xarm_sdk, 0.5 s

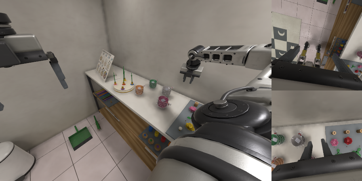R 239 -705 201, 5 -37 -93, -99 -14 0, 30. L 404 -14 373, 0 0 -100, 0 -100 0, 110. Base. Head -45 35. Camera 103 -62 504, 58 -58 -57, -71 -71 0
right.set_servo_cartesian([238.8, -704.8, 201.2, 179.8, -21.6, -81.9])
right.set_gripper_position(234)
left.set_servo_cartesian([403.9, -13.8, 372.5, 180.0, 0.1, 0.1])
left.set_gripper_position(850)
base.move(0.0, 0.0, 0.0)
head.move(-45.0, 34.9)

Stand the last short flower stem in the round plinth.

right.set_servo_cartesian([238.6, -704.7, 201.5, 179.9, -21.6, -82.0])
left.set_servo_cartesian([403.6, -13.7, 372.7, 180.0, 0.0, 0.1])
base.move(-151.7, -0.1, 0.2)
